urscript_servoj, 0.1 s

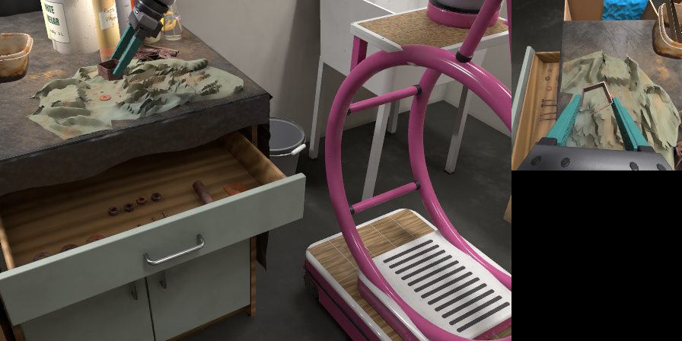R joints -86 64 -19 59 32 29 144, 407 783 980, 9 58 -81, 99 -16 -1, 57. Camera -749 1085 1498, 71 -41 -57, -49 -87 1
servoj([-1.5035, 1.1254, -0.3305, 1.0355, 0.5648, 0.5015, 2.5133])
rq_move(74)

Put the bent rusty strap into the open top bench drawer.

servoj([-1.5739, 1.0525, -0.3145, 1.1799, 0.5969, 0.4150, 2.5268])
rq_move(104)
